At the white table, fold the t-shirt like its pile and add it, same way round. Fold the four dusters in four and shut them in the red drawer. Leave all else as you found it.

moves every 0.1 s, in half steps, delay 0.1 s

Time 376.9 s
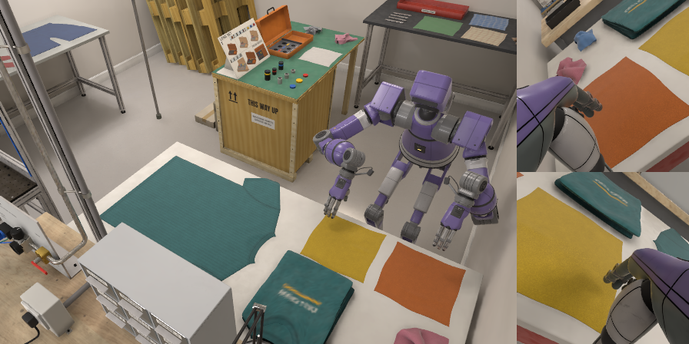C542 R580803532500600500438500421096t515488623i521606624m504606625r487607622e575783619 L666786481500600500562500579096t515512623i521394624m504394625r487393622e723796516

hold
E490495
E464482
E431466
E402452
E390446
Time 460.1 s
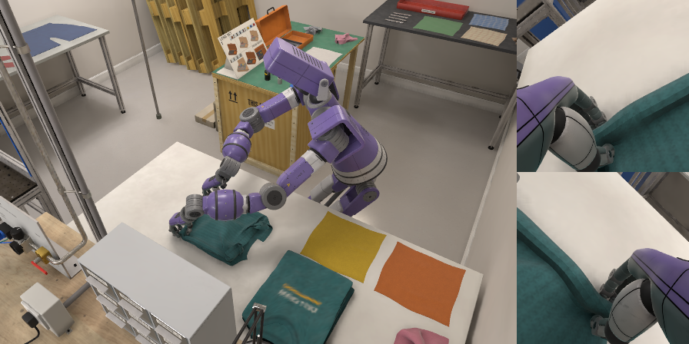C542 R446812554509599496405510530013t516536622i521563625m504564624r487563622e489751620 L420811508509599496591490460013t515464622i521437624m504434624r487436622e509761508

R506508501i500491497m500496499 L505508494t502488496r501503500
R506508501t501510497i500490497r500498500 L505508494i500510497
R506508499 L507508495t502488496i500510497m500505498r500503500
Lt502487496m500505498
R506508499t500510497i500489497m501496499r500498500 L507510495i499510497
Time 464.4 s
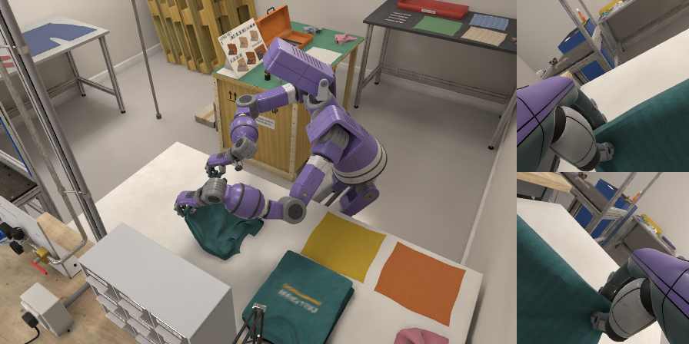C542 R451774553482598510404480521004t517540622i521560626m504559625r487555623e485733618 L429773504481598509593521469008t515462623i521439625m504438625r488443622e525764493

R500440504507488517500e493448511 L516440499507486517500
R497440508505486514500m501494498e494458518 L516440501505486514500
R493440511505484514500 L518442504505486514500
R491440513505484514500 L518442504505486516500
R489442513505486516500 L520442506505486516500
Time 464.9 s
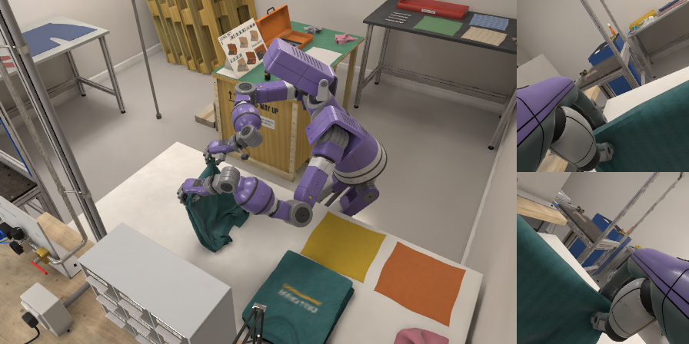C542 R449757555466593511407465508004t517540622i521560626m504558625r487555623e483720622 L433757504465593511592536482008t514462623i521440625m504438625r488444622e531765490

R489444515505486516500 L519444508505484514500
R489452515505486512500 L517450508503486512500
R491462511503490510500e500470522 L512462505503490510500
R493474507501494508500 L508474503501494508500
R496488504 L504488502
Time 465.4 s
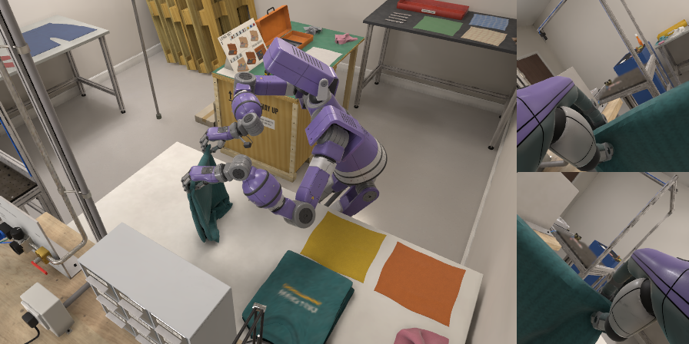C542 R446744558453588510412453496004t517540622i521560626m504558625r487555623e482712629 L437744506453588509588548494008t514462623i521440625m504438625r488444622e533765489

R498496502
hold
hold
hold
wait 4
R502492500500498502500e498518502 L502492500e503492492
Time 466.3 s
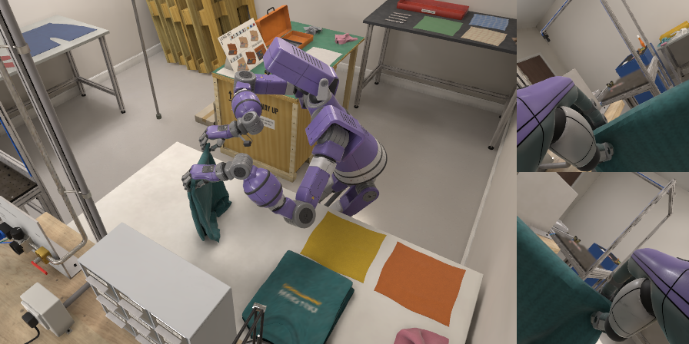C542 R445743558453587510412453495004t517540622i521560626m504558625r487555623e482710630 L437743506452587508587548494008t514462623i521440625m504438625r488444622e533765489

R502476500e498536500 L502474500500498502500e507472489
R502458500500500502500e504536496 L502454500e511450489
R500442500e511524491 L502440498e511436491
R500438500500500502500e517518487 L502440500502500502500e509434491
R500450502e519508490 L500448500e508442495
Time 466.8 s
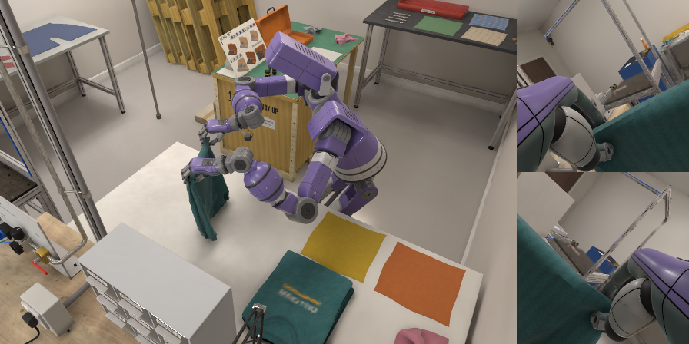C542 R446734558451587509413452495004t517540622i521560626m504558625r487555623e483716629 L438734506451587508587549495008t514462623i521440625m504438625r488444622e534755487

R502456502e521498492 L500456500e510446499
R502462500e525496490 L500462500e512450503
R500460500e531500487 L502460500e512446503
R498470500e537510485 L500470500500500498500e516448505
R498488500500500498500e541520486 L498488500e518458506
